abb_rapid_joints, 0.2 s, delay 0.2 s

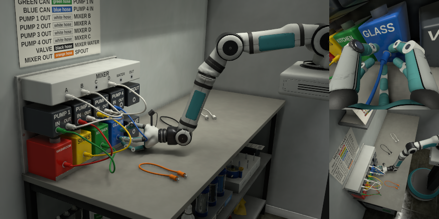R joints -26 90 73 4 -68 164, 754 314 59, 93 37 -9, 2 -27 -96, 41, tips 0 -29 147, 27 -9 147, 17 24 147, -16 21 146, -29 -9 147. Torso joints 878. Base. Camera -104 1576 641, 45 -85 -29, -88 -48 3
MoveAbsJ [-25.6,89.9,72.8,4.3,-68.0,163.7], vmax, fine, tool0;
g_MoveTo 40.5;
Set_thumb [0.0,-29.3,146.7];
Set_index [27.1,-8.9,146.6];
Set_middle [17.2,23.5,146.7];
Set_ring [-16.0,21.0,145.8];
Set_little [-28.9,-9.0,146.7];
Set_torso [878.3];
Set_base [0.0,0.0,0.0];

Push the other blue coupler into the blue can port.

MoveAbsJ [-25.5,90.0,73.1,4.2,-68.4,163.5], vmax, fine, tool0;
g_MoveTo 44.8;
Set_thumb [0.0,-28.5,146.5];
Set_index [26.2,-8.9,146.6];
Set_middle [16.5,23.2,146.0];
Set_ring [-20.6,29.3,147.5];
Set_little [-28.5,-9.5,146.9];
Set_base [-0.2,0.0,0.0];
